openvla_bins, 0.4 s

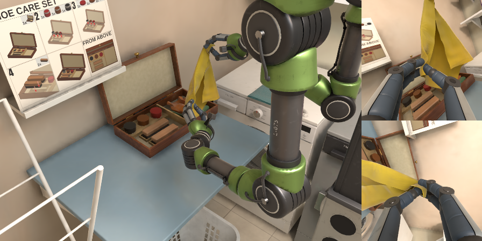R 103 -263 1235, -72 -17 67, -11 -93 -35, 0, tips 0 -3 143, 12 1 147, -12 1 146. L 40 -55 1259, -27 -76 59, 80 16 57, 0, tips 0 8 146, 12 -3 148, -12 -4 147. Base. Camera 1815, -1 -81 -59

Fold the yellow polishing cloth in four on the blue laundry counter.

141 152 133 124 106 110 0 128 128 128 128 128 128 128 128 128 120 143 103 88 107 155 0 128 128 128 128 128 128 128 128 128 128 128 128
